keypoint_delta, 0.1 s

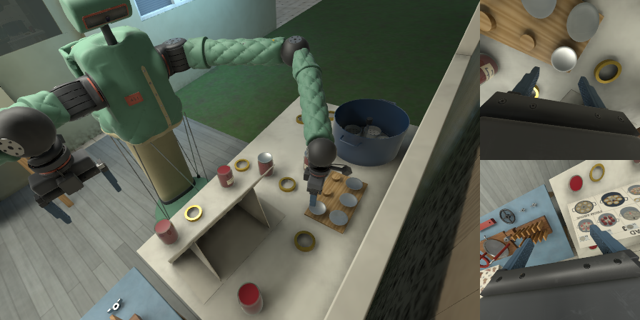R -410 418 337, 0 100 0, 75 0 66, 110. L 171 739 540, -1 100 1, -42 0 -91, 76. Base. Camera 1621, -10 70 71, 99 14 0

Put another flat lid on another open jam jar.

R500499500500500500500500500 L508518491501500498501500498 B500500500
